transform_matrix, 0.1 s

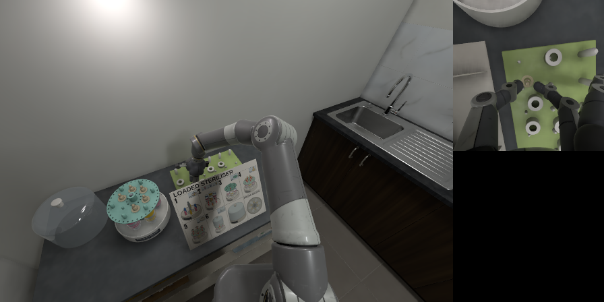R 617 331 84, -7 25 -97, 96 28 0, 20, tips 0 -23 176, 30 123 159, 0 20 178, -30 123 159. Base. Camera 22 155 906, 71 -1 -70, -2 -100 0
matrix: -0.268 0.961 -0.071 0.617 0.927 0.277 0.252 0.331 0.262 0.002 -0.965 0.084; gripper: 0.020; thumb: 0.000 -0.023 0.176; index: 0.030 0.123 0.159; middle: 0.000 0.020 0.178; ring: -0.030 0.123 0.159
base: 0.000 0.000 0.000

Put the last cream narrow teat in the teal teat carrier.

matrix: -0.274 0.959 -0.072 0.617 0.927 0.283 0.248 0.328 0.258 0.001 -0.966 0.081; index: 0.030 0.125 0.157; middle: 0.000 0.021 0.178; ring: -0.030 0.125 0.157
